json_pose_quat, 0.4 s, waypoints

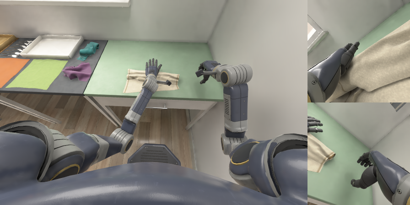R 526 -243 909, 26 0 -97, 97 0 26, 60, tips 15 9 124, 21 84 125, 4 84 125, -12 84 122, -27 87 109. L 639 25 787, 50 0 -87, -87 -1 -50, 30, tips 57 -103 74, 26 -144 96, 4 -154 102, -18 -145 98, -39 -121 88. Base. Head 3 60. Camera 99 2 1335, 49 3 -87, 5 -100 0
{"right": {"position": [0.526, -0.243, 0.909], "rotation": [0.092, 0.701, 0.701, 0.093], "gripper": 0.060, "thumb": [0.015, 0.009, 0.124], "index": [0.021, 0.084, 0.125], "middle": [0.004, 0.084, 0.125], "ring": [-0.012, 0.084, 0.122], "little": [-0.027, 0.087, 0.109]}, "left": {"position": [0.639, 0.025, 0.787], "rotation": [0.183, -0.686, 0.680, -0.183], "gripper": 0.030, "thumb": [0.057, -0.103, 0.074], "index": [0.026, -0.144, 0.096], "middle": [0.004, -0.154, 0.102], "ring": [-0.018, -0.145, 0.098], "little": [-0.039, -0.121, 0.088]}, "base": [0.000, 0.000, 0.000], "head": [0.050, 1.052]}

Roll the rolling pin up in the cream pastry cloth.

{"right": {"position": [0.526, -0.243, 0.908], "index": [0.021, 0.085, 0.125], "middle": [0.004, 0.085, 0.125], "ring": [-0.012, 0.085, 0.122]}, "left": {"position": [0.638, 0.026, 0.800], "rotation": [0.185, -0.684, 0.682, -0.183], "thumb": [0.055, -0.104, 0.074], "index": [0.027, -0.144, 0.096], "middle": [0.004, -0.154, 0.101], "ring": [-0.018, -0.144, 0.099], "little": [-0.040, -0.123, 0.085]}}
